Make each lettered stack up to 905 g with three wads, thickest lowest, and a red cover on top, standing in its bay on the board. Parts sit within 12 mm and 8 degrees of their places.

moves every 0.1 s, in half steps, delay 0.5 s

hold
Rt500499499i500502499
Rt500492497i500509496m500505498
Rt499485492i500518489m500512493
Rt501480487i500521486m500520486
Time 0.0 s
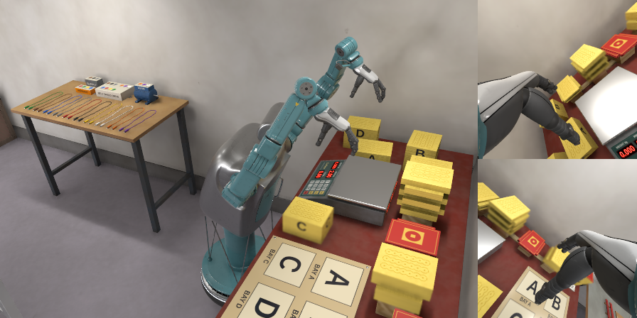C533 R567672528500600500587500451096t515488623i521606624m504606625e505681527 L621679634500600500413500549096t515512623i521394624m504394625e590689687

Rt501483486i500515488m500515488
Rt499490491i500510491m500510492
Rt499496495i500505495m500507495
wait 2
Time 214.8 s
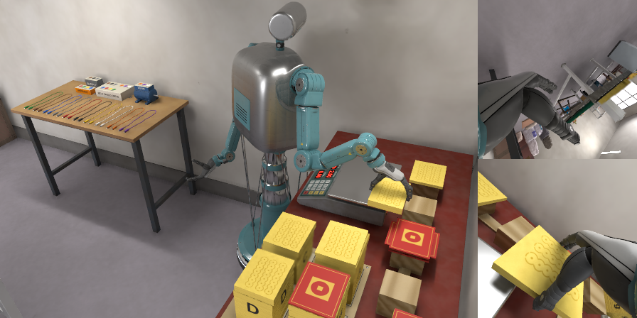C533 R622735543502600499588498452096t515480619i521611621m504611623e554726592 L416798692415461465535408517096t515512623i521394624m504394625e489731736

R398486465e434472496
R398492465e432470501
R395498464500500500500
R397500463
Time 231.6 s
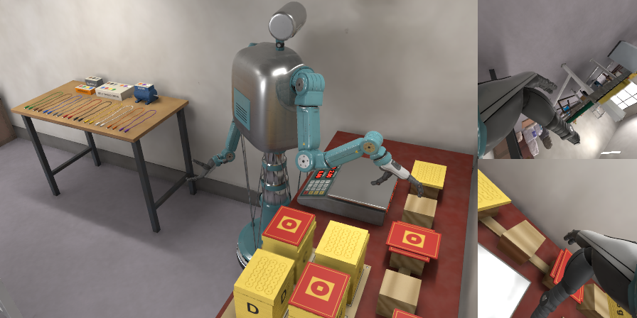C533 R636739552500600497588499452096t515463606i522630608m504630608e561727594 L416798692415461465535408517096t515512623i521394624m504394625e489730736

R578518579
R577520581
R577520581
R575518580
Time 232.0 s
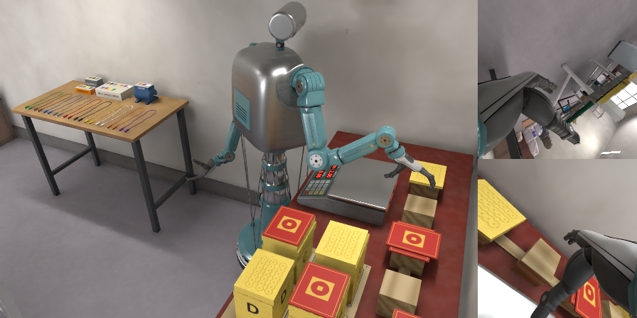C533 R651742566500600497588499452096t515463606i522630608m504630608e570729598 L416798692415461465535408517096t515512623i521394624m504394625e489730736

R571518575
R563522568
R548530552502500499500
R532538537
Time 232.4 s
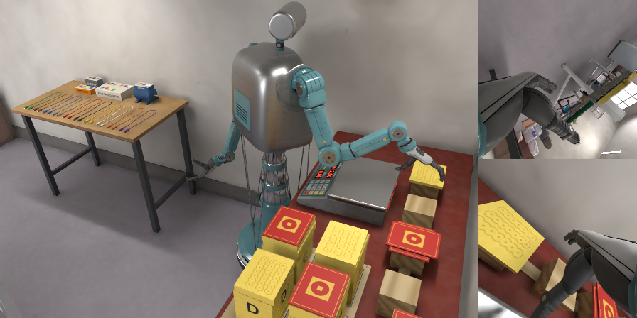C533 R671747585500600497588499452096t515463606i522630608m504630608e585728609 L416798692415461465535408517096t515512623i521394624m504394625e489730736

R519536521
R509530512
R504518505
hold
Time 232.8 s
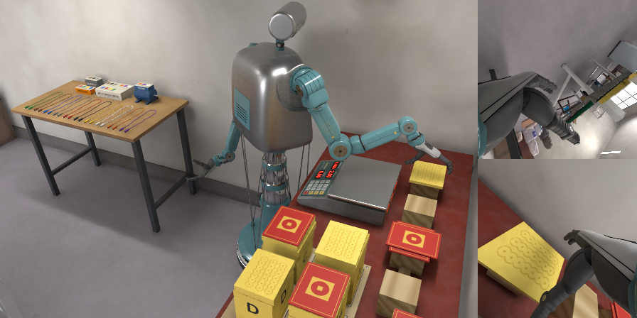C533 R685751600500600497588499452096t515463606i522630607m504630608e595725617 L416798692415461465535408517096t515512623i521394624m504394625e489730736

hold
hold
hold
R498508501t500503503i499495504m500497503
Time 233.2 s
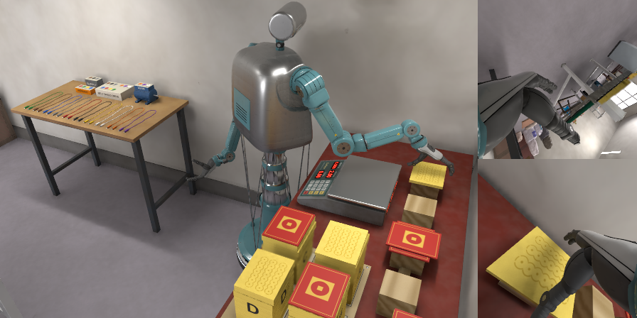C533 R689759605500600498588499452096t515463606i522630607m504630608e596725619 L416798692415461465535408517096t515512623i521394624m504394625e489730736

R497516503t500508508i499490508m500492507
R497516503t500512510i500486511m500489510
R498510501t500510508i500486509m500488509
R500506500t500508505i500486509m500488508
Rt500501502i500497502m500490506
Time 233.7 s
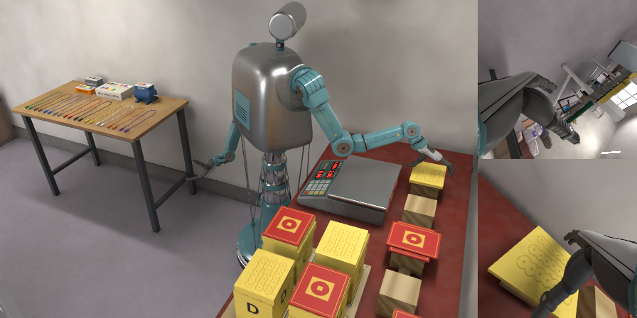C533 R689759605500600498588499452096t515464606i522629608m504630608e595725619 L416798692415461465535408517096t515512623i521394624m504394625e489730736

Rt500497497i500495501m500501498
Rt500499498i500494501
Rt500501499i500495501
Rt500508504i500494503m500496502
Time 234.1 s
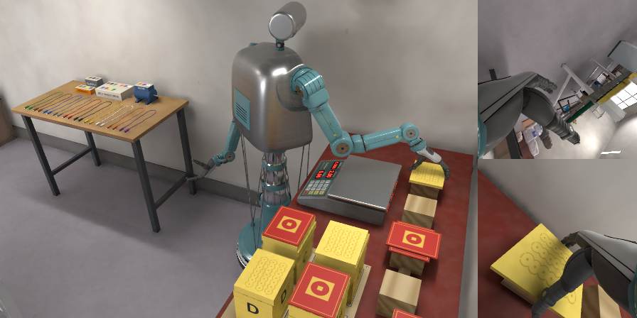C533 R688761605501600498588498452096t515473615i521618618m504618618e595725619 L416798692415461465535408517096t515512623i521394624m504394625e489730736

hold
hold
Rt500504502
hold
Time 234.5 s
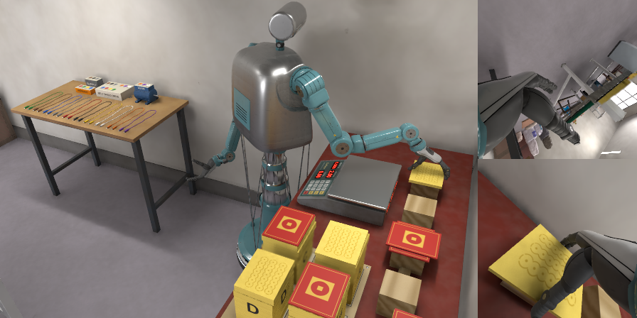C533 R689762605501600498588498452096t515471613i521614619m504618618e595726619 L416798692415461465535408517096t515512623i521394624m504394625e489730736

Rt499502501
hold
hold
R497486499
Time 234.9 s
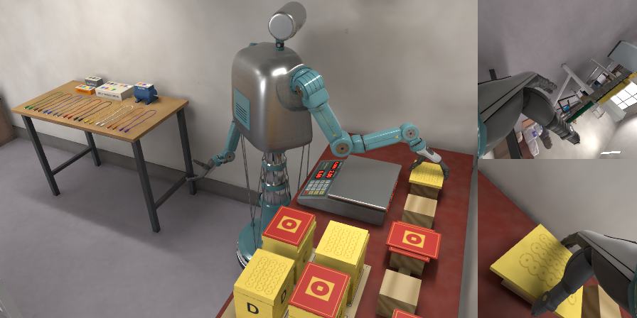C533 R688761605501600498588498452096t516474615i521615620m504614620e595726619 L416798692415461465535408517096t515512623i521394624m504394625e489730736

R493466494
R479444485
R458436476
R431448463
R414464450
R405476445
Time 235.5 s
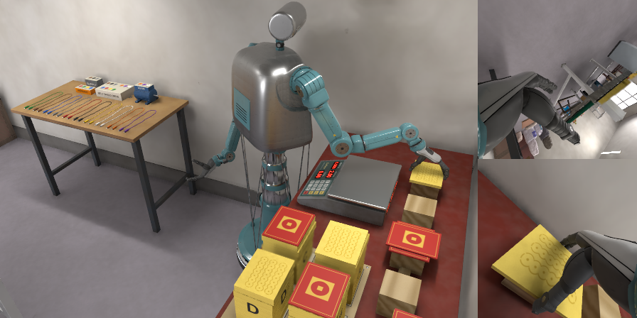C533 R688760605501600498588499453096t515476616i521614620m504614620e595726619 L416798692415461465535408517096t515512623i521394624m504394625e489730736

R403480446500500500500
R403482444e417508449
R403482444e415502443
R403482444
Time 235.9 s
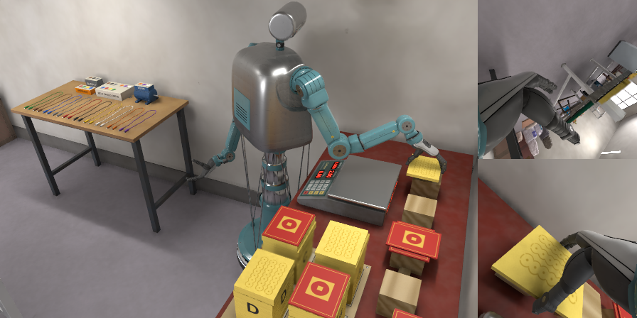C533 R677748599501600498588498452096t515476616i521613620m504613621e586729614 L416798692415461465535408517096t515512623i521394624m504394625e489730736

R403482446t500504502i500494503m500496502
R403482446e408484457
R403482446
R403480444e419484487
